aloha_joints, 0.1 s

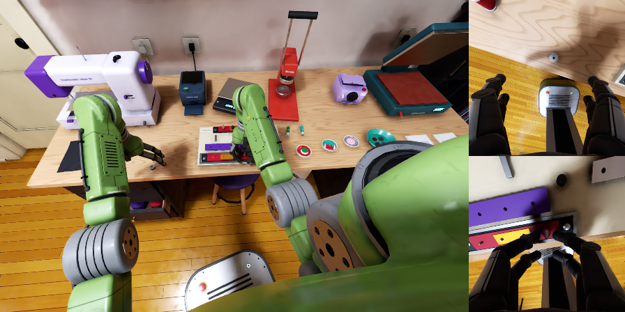R joints 5 -19 88 38 121 151 -128, 467 -216 44, -12 7 -99, -48 -88 0, 19, tips 19 -18 147, 18 17 147, -18 17 146, -18 -18 146. L joints -6 -5 86 29 123 144 -141, 535 146 95, 0 0 -100, 0 -100 0, 126, tips 18 74 147, 18 -74 147, -18 -74 147, -18 74 147. Torso joints 602. Camera 98 -27 676, 51 -21 -84, -37 -93 0
[-0.113, -0.080, 1.506, 0.511, 2.144, 2.516, -2.455, 1.00, 0.018, 0.074, 0.147, 0.018, -0.074, 0.147, -0.018, -0.074, 0.147, -0.018, 0.074, 0.147, 0.084, -0.334, 1.528, 0.669, 2.110, 2.635, -2.231, 0.15, 0.019, -0.018, 0.147, 0.018, 0.017, 0.147, -0.018, 0.017, 0.146, -0.018, -0.018, 0.146, 0.602]

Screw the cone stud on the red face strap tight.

[-0.113, -0.080, 1.493, 0.526, 2.140, 2.522, -2.459, 1.00, 0.018, 0.074, 0.147, 0.018, -0.074, 0.147, -0.018, -0.074, 0.147, -0.018, 0.074, 0.147, 0.070, -0.340, 1.554, 0.617, 2.097, 2.588, -2.562, 0.14, 0.019, -0.018, 0.147, 0.018, 0.017, 0.147, -0.018, 0.016, 0.146, -0.018, -0.018, 0.146, 0.603]
